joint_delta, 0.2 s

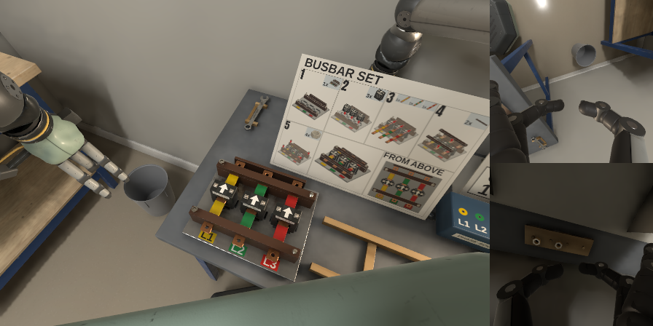R joints 110 50 -127 80 -67 13 43, 602 -433 68, 8 -1 -100, 24 97 1, 20, tips 0 -20 129, 23 102 129, 0 18 131, -23 102 129. L joints 122 59 -111 133 -80 -3 21, 477 278 175, 33 4 -94, 72 63 28, 19, tips 0 20 129, 23 -103 129, 0 -18 130, -23 -103 129. Torso joints 728. Base. Head -9 56. Camera 125 -12 592, 55 -9 -83, -16 -99 0

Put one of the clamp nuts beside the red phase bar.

R477512503481491510305500t500500500i500500500m500500500r500500500 L500500500500500500500501t500500500i500500500m500500500r500500500 B500500500 E501500
